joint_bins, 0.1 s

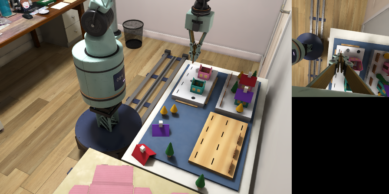R joints -15 22 134 -2 24 -73, 531 129 917, 1 -2 -100, 100 1 1, 1. Torso joints 51. Camera 808 -1013 1629, -33 68 -66, 90 44 0

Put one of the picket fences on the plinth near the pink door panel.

128 130 129 128 124 128 0 128
